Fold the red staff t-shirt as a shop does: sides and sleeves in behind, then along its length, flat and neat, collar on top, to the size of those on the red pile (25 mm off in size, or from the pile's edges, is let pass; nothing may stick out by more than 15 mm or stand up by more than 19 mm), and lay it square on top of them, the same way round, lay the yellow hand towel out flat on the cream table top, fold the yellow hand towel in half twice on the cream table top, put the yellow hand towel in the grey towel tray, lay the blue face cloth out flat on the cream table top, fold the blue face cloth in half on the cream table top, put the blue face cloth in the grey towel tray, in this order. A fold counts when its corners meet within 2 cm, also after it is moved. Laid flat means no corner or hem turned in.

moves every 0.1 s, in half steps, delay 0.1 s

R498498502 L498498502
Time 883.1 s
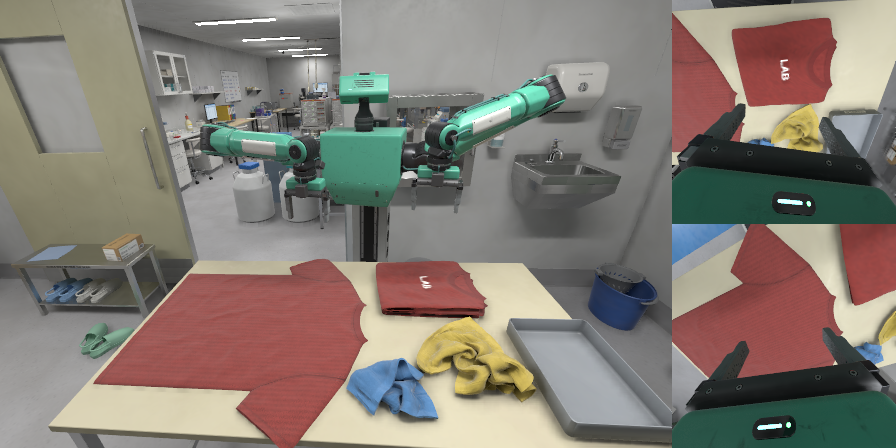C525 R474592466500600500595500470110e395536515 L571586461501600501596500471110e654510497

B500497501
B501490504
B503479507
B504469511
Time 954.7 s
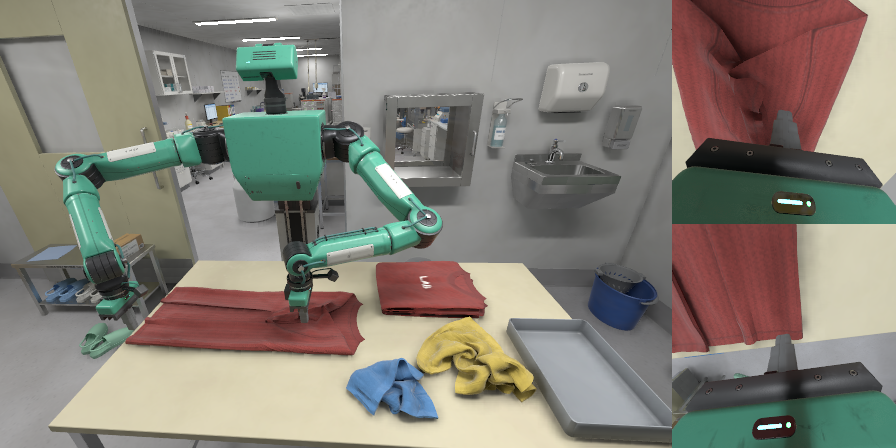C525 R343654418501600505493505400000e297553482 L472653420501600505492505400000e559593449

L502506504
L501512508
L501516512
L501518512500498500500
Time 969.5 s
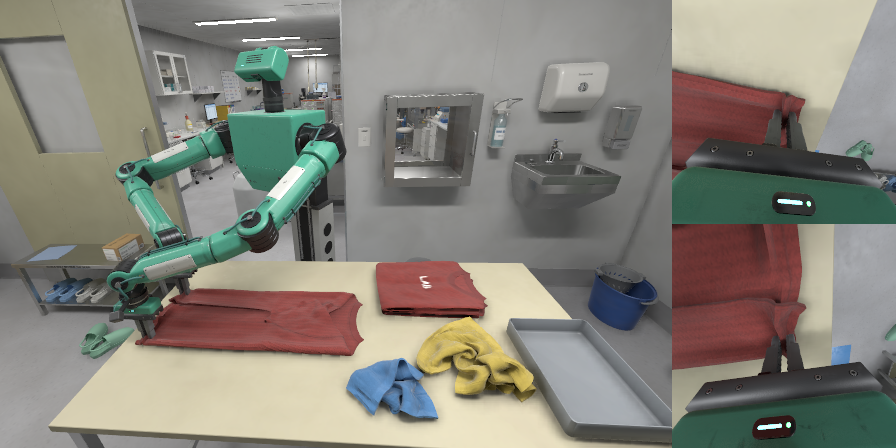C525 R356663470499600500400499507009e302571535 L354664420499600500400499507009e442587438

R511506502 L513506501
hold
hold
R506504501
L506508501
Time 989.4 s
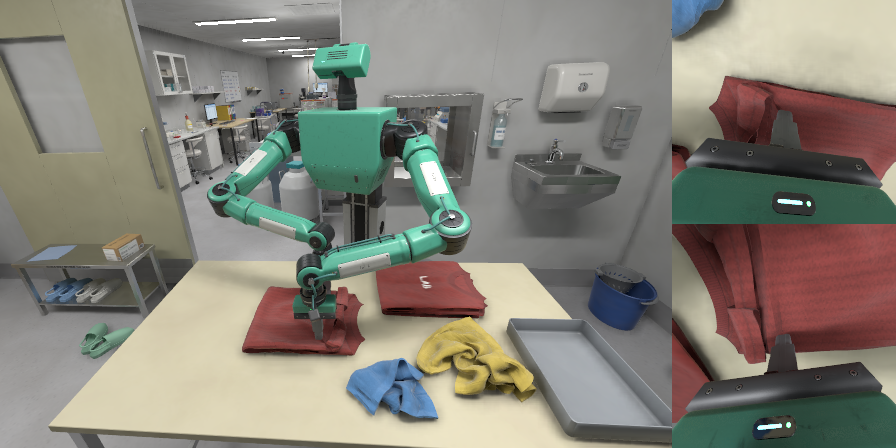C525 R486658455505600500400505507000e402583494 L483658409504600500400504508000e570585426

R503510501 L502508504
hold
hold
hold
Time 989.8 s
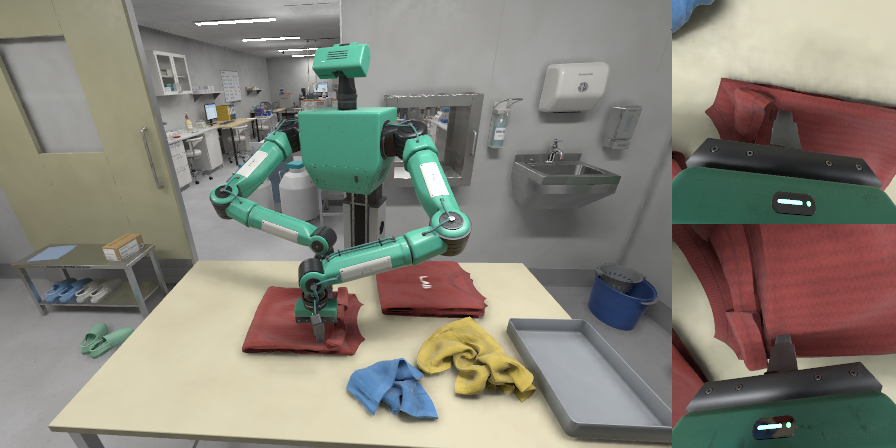C525 R487660455504600500400504507000e404584494 L483661409504600500400504508000e570586426

hold
hold
R500498500 L501498502
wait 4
R499500503 L499500503
R499502503
R499502503 L501502502
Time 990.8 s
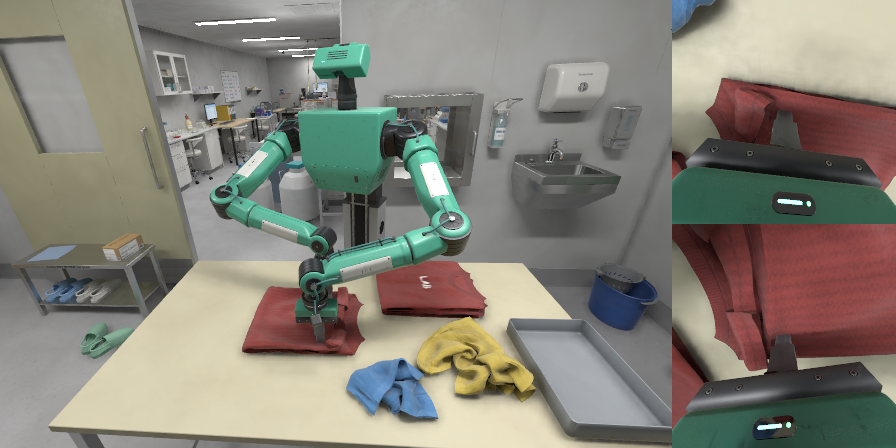C525 R487660454504600500400504507000e404584494 L483661409504600500400504508000e570586426

R501502502 L500502500
R501502502 L499502503
L499502503
R499502503
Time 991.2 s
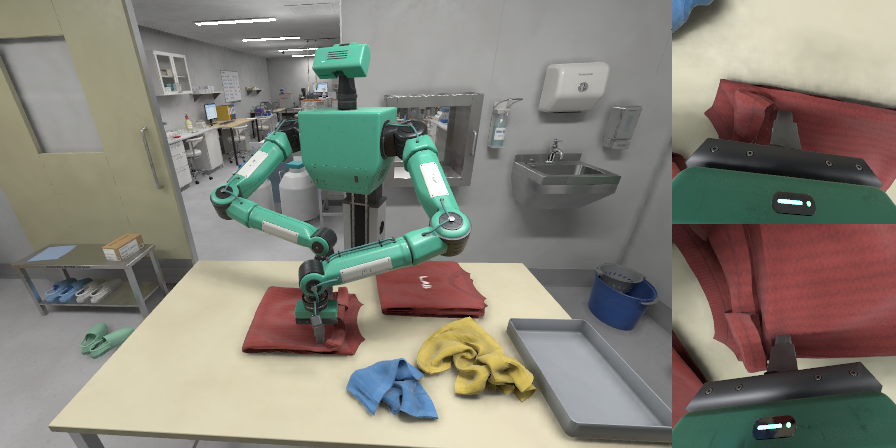C525 R487661454504600500400504507000e404585494 L483662409504600500400504508000e570586426

L501500502
hold
hold
R508498503501500502518 L508498503498500501518
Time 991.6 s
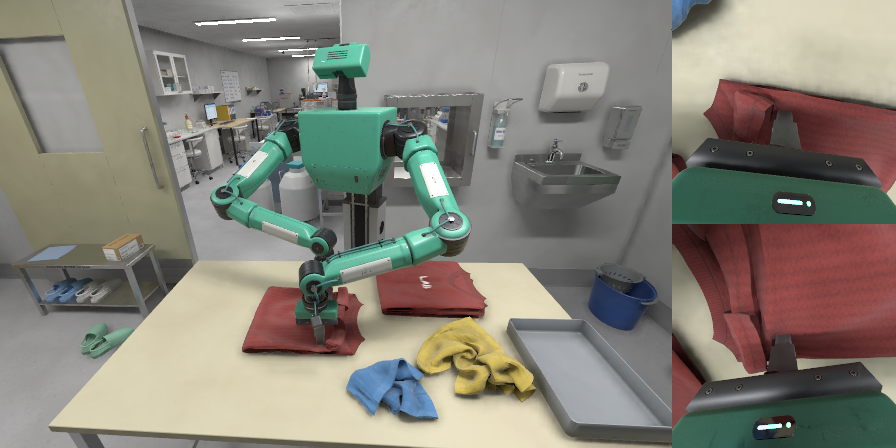C525 R487662454504600500400504507000e404585494 L484662409504600500400504508000e570586426

R516498501501500502527 L516498501498500501527
R518498500500500500500 L518498500
R514498502499500498510 L513498500500500500509
R510498502 L510500502
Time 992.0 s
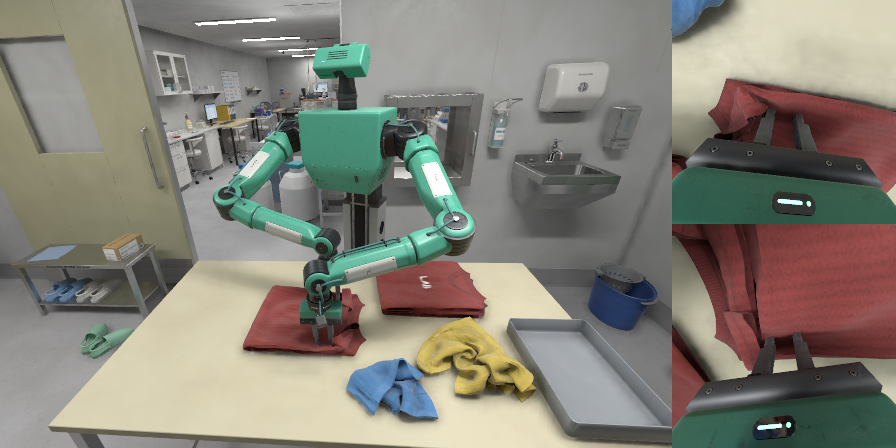C525 R490661454503600500400503507036e407585493 L487662408503600499400503508035e573586426

R510498502500500500509 L508500503500500500510
R510500502 L510498502
R510500502500500500509 L512498501500500500509
R510498502 L511498499
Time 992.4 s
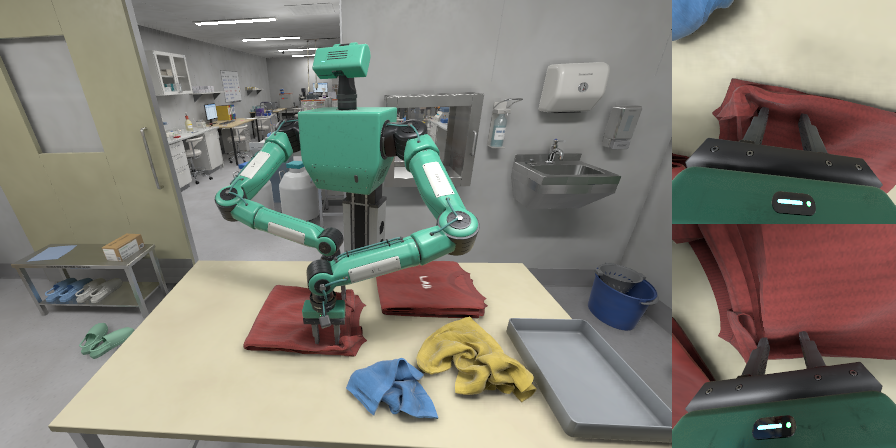C525 R492661454504600500400504507054e409586492 L489662408503600500400503508054e576586427

R510498502500500500509 L509498500499498498509
R510500502 L510498502
R510498502500500500509 L510498502500500500509
R510498502 L510498502
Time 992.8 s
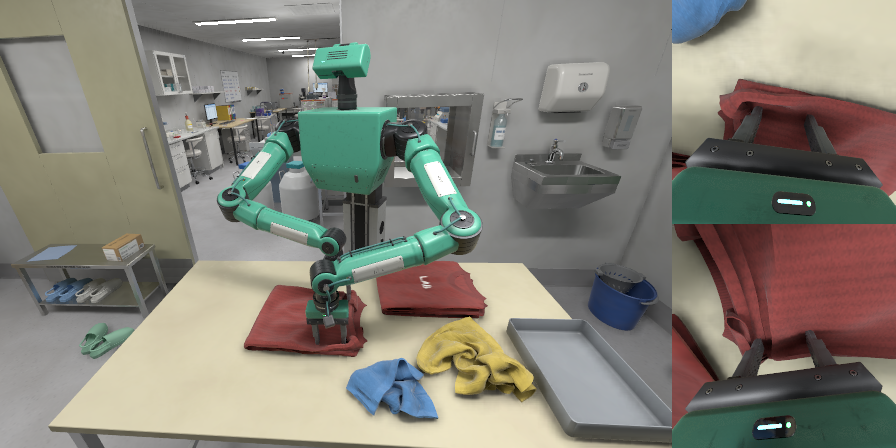C525 R494661454503600500400503507071e410586491 L491662408504600499400504507072e577586427

R510498502499500498509 L510498502500500500509
R510498502 L510498502
R508498503498500501509 L509498500500500500509
R510498502 L509498500
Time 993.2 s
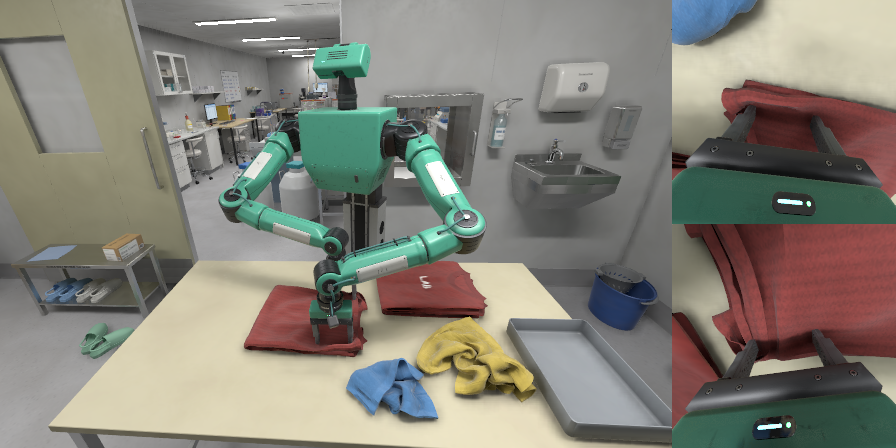C525 R497661454504600500400504507090e412586490 L494662408503600500400503508090e580585427

R510498502500500500509 L510498502500500500509
R509498500 L510498502
R507498501500500500509 L509498500499500498509
R510498502 L510498502
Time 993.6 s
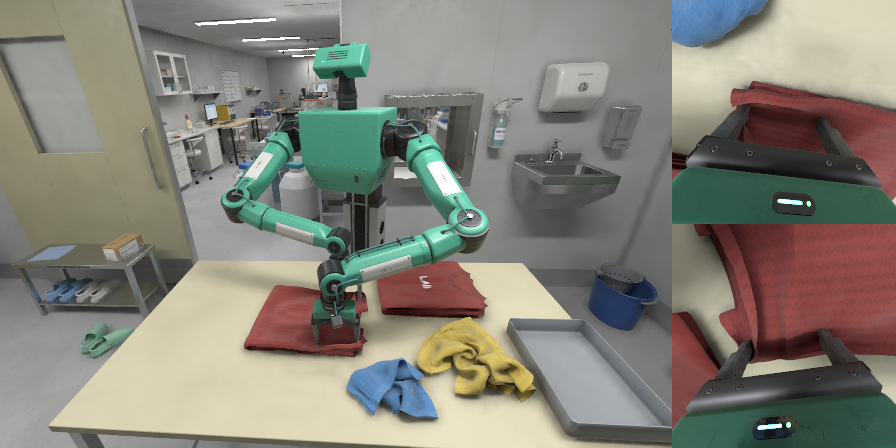C525 R499661453503600500400503507108e415586490 L496662408503600500400503508108e582585427

R508500503 L508498503
R505498502 L505498502
hold
hold
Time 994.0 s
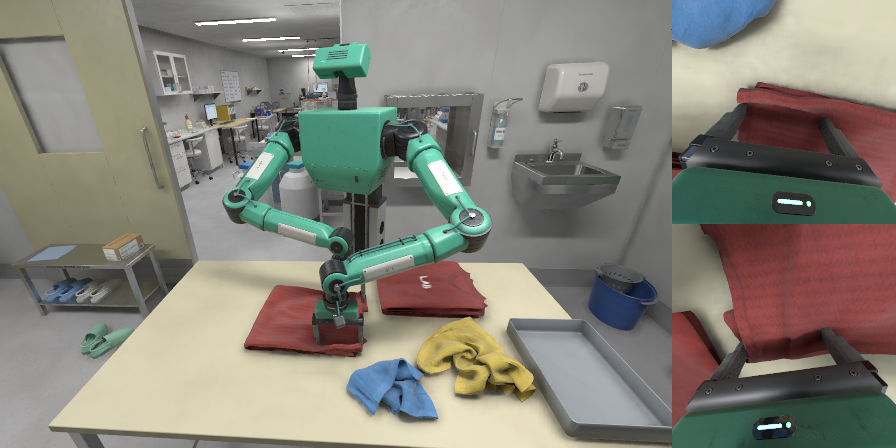C525 R500661453503600500400503507108e416587489 L497662408504600500400504508108e583585427

hold
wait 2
R499488503 L499486503
R497476504 L498474501500500500500
R498466505 L498466501
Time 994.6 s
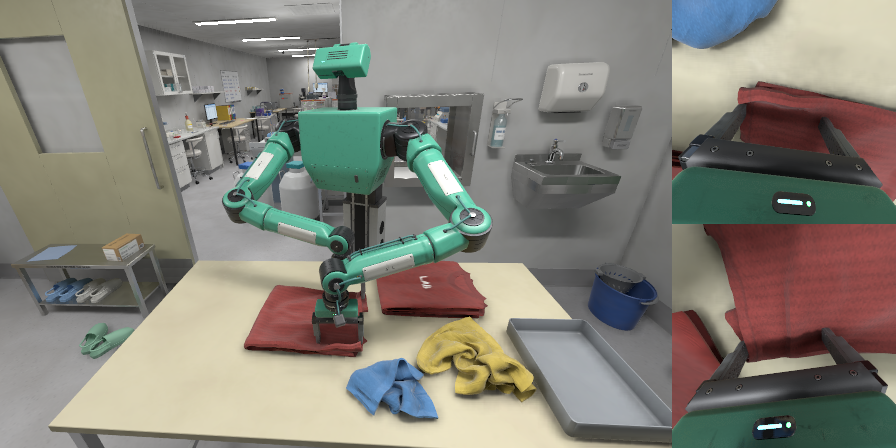C525 R500659453503600500400503507108e415586489 L497660407504600500400504508108e583584427

R499462507 L500462500
R501462511499502503500 L501460497501500502500
R504464513 L504462496500500504500
R509468513500500504500 L507468496500500504500
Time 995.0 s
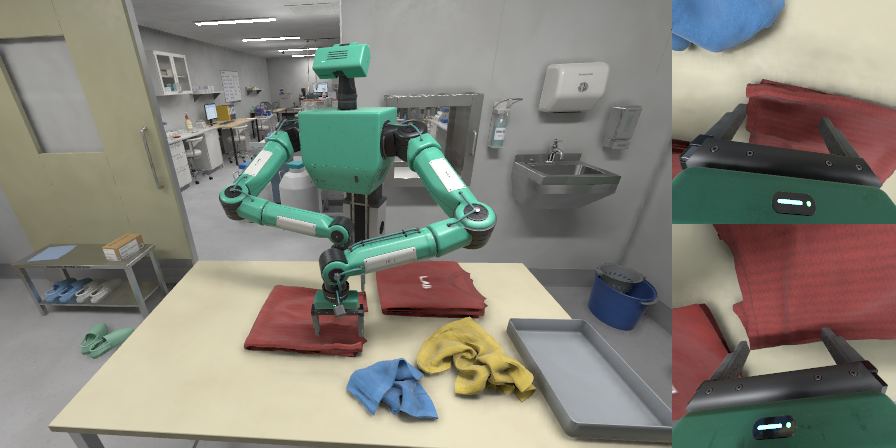C525 R501651455502600500400502508108e414582488 L497651406502600500400502508108e586580426

R509476513 L508476498500500504500
R505486511 L504486498
L500494500
hold
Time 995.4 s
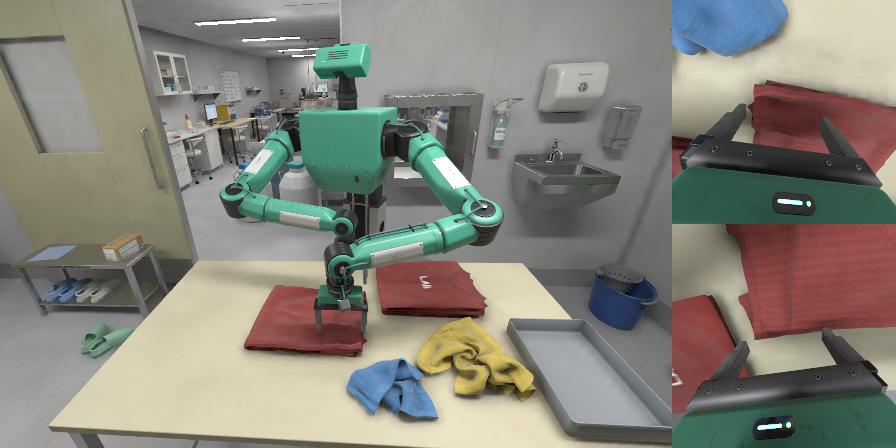C525 R502647457501600500400501508108e415580486 L499648406500600500400500508108e588579426

hold
R508498503501500502492 L507498501500500500491
R520498504501500502472 L517498498500500500472
R530500503 L529500495
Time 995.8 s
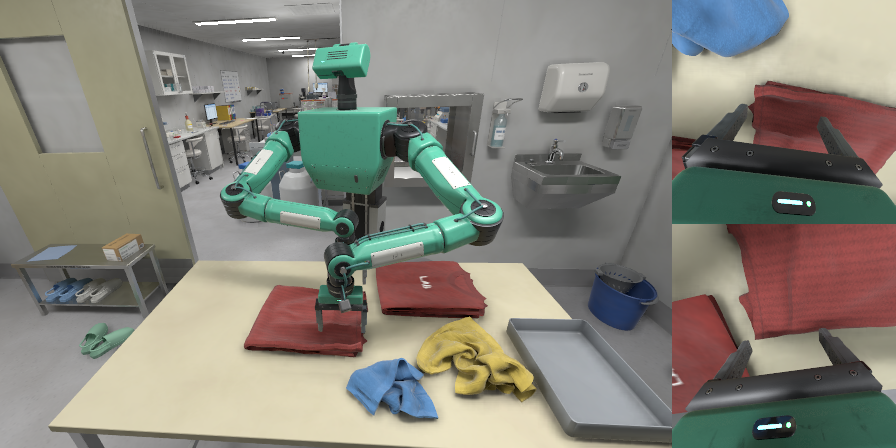C525 R503647457500600500400500508090e416580486 L499648405500600500400500508093e589579426

R536500505500500500479 L534500492500500500476
R538502506 L538502490
R538502506500500500473 L538502492500500500473
R538504506 L537504493
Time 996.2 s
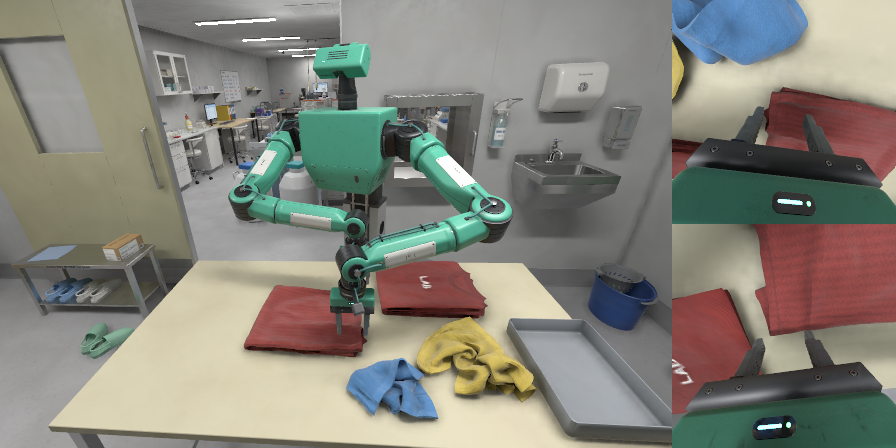C525 R513648457500600501400500508038e425582484 L508649403500600500400500508038e596578428

R538508506498500501462 L536508491499500498463
R536514505 L532514493
R529522504 L529520495
R520528504 L519528497e506502504
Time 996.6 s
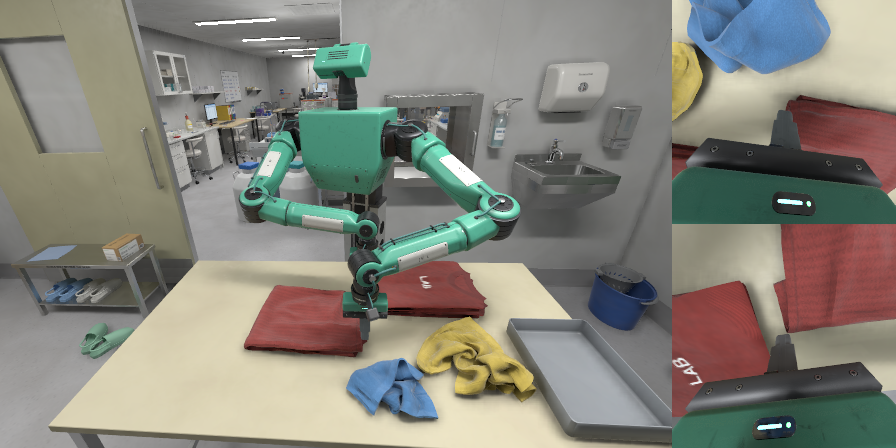C525 R520652458499600500400499508000e433584483 L516652401500600500400500508000e601577430

R513534503 L509534500
R506538504 L504536500
R502538504 L503536501
R501528502 L501528502
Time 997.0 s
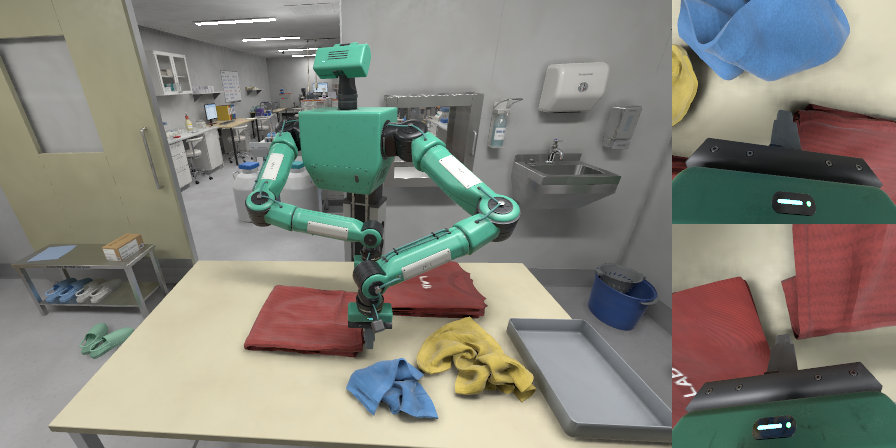C525 R522660458499600500400499508000e436588484 L517661400501600500400501508000e601580431

R501520502 L500520504
R496510502500498500500 L497508504
R493500504 L492500502
R488498504 L490496503
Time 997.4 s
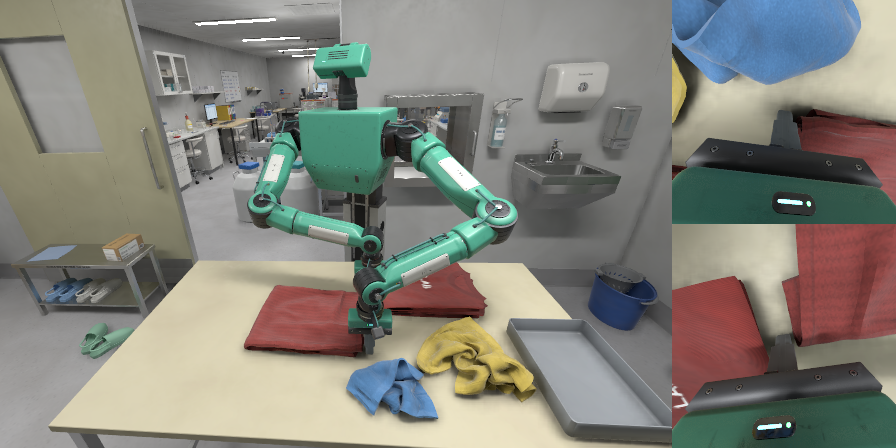C525 R522663458499600500400499507000e436589485 L517664400500600500400500508000e600581431

R486498503 L490496503
R484498504 L488496504
R486498503 L488498504
R486498503 L488498504
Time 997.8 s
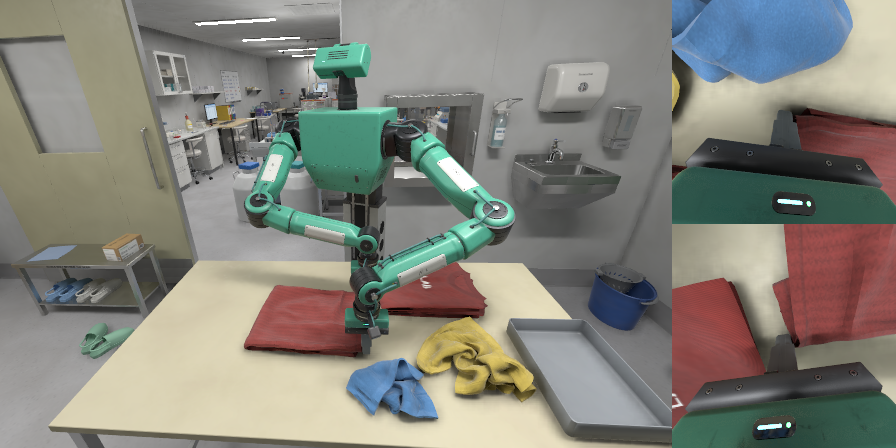C525 R519663458499600500400499507000e434589485 L515663401500600500400500508000e598581431

R486498503 L488498504
R484498504 L488496504
R487498504 L490496503
R488498504 L490498503
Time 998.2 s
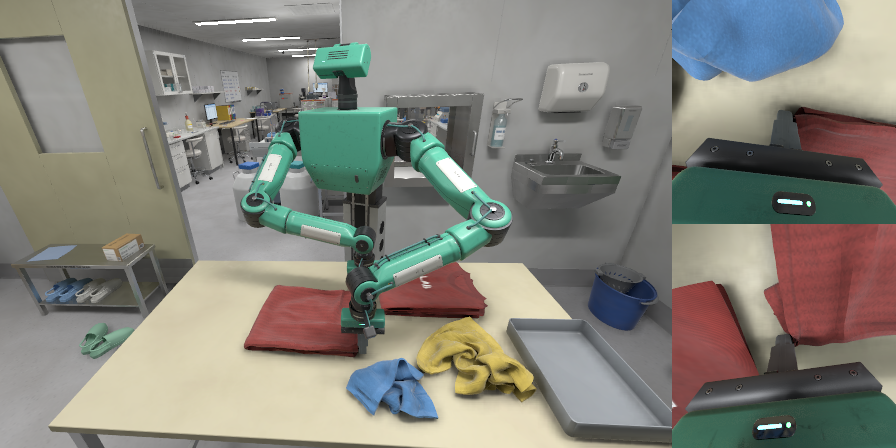C525 R516663458499600500400499507000e431589486 L512663401501600500400501508000e596582430

R490498503 L492498502
L495498503
hold
hold
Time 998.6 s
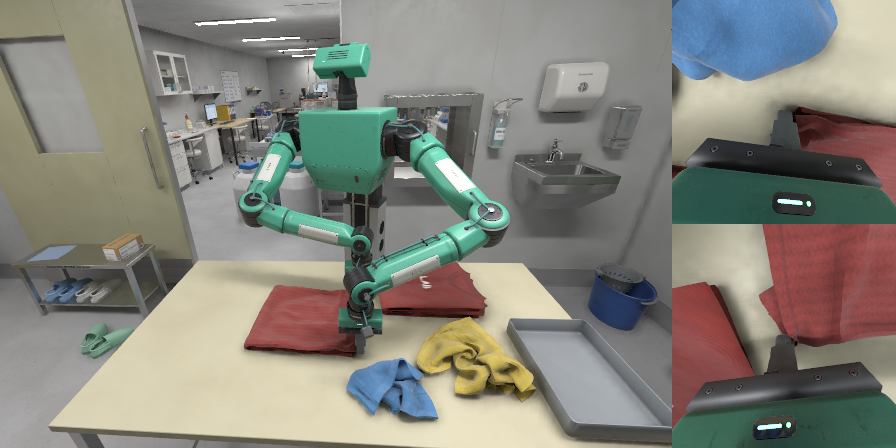C525 R515663458499600500400499507000e429589486 L511663401501600500400501508000e595582430

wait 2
R499486503 L501486502
R501474502 L501472502
R501466502499502498500 L499464503
R498464501 L498464505501500502500
